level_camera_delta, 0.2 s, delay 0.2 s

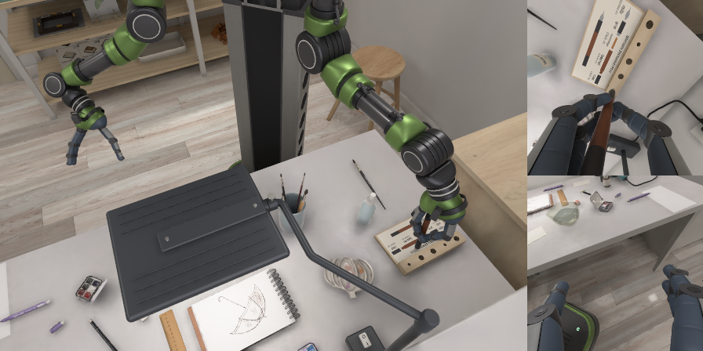R -527 828 701, 7 67 -74, -100 3 -7, 126, tips 0 -75 146, 12 74 147, -12 74 147. L 362 780 403, -1 99 -12, 75 -7 -66, 0, tips 0 4 144, 12 -14 147, -12 0 145. Base. Camera 922, -2 80 60, 100 3 0

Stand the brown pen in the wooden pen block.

R500500500 L594510522515481510501t500490495i500512495m500504498 B500500500
